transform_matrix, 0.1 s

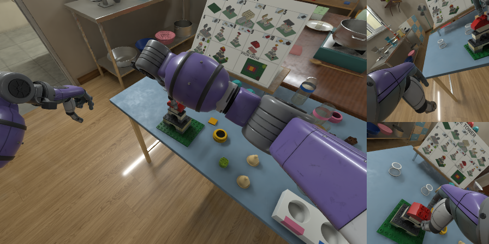R 568 14 899, -12 0 -99, 78 -61 -10, 16, tips 14 25 124, 15 66 125, 7 45 62, -10 43 56. L 531 340 888, 0 0 -100, -97 26 0, 27, tips 14 -18 124, 15 -76 125, 7 -43 74, -10 -41 66. Base. Head 0 52. Camera 158 0 1315, 62 0 -79, 0 -100 0
right matrix: 0.609 0.784 -0.124 0.568 0.790 -0.613 -0.001 0.014 -0.077 -0.097 -0.992 0.899; gripper: 0.016; thumb: 0.014 0.025 0.124; index: 0.015 0.066 0.125; middle: 0.007 0.045 0.062; ring: -0.010 0.043 0.056
left matrix: -0.262 -0.965 0.001 0.531 -0.965 0.262 -0.003 0.340 0.003 -0.001 -1.000 0.888; gripper: 0.027; thumb: 0.014 -0.018 0.124; index: 0.015 -0.076 0.125; middle: 0.007 -0.043 0.074; ring: -0.010 -0.041 0.066
base: 0.000 0.000 0.000
head: 0.001 0.908

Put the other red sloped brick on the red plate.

right matrix: 0.608 0.784 -0.124 0.566 0.790 -0.613 -0.001 0.015 -0.077 -0.098 -0.992 0.889; gripper: 0.001; thumb: 0.016 0.042 0.120; index: 0.018 0.048 0.119
left matrix: -0.262 -0.965 0.000 0.531 -0.965 0.262 -0.003 0.340 0.003 -0.001 -1.000 0.888; thumb: 0.014 -0.017 0.124; ring: -0.010 -0.041 0.065
head: -0.001 0.906
